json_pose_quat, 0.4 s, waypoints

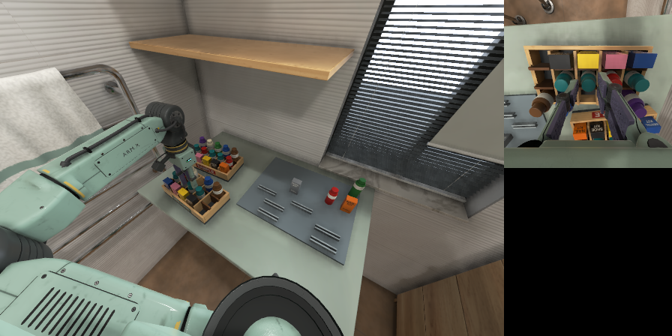R 566 342 98, 0 0 -100, 36 93 0, 32. Base. Camera 236 22 547, 70 19 -69, 26 -96 0
{"arm": {"position": [0.566, 0.342, 0.098], "rotation": [0.000, -0.183, -0.983, 0.000], "gripper": 0.032}, "base": [0.000, 0.000, 0.000]}

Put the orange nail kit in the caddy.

{"arm": {"position": [0.568, 0.325, 0.145], "rotation": [0.000, -0.204, -0.979, 0.000], "gripper": 0.037}}
